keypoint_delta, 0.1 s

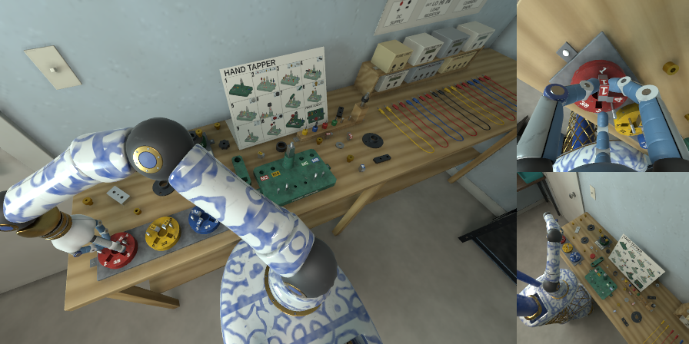R -434 618 188, 6 100 6, 72 -9 69, 39, tips 0 -12 146, 11 8 147, -49 28 147. Base. Head -22 55. Camera 676, 0 82 57, 100 0 0

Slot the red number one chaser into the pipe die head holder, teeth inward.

R500501500510499510489502490t500506497i493491495m500500500 B500500500
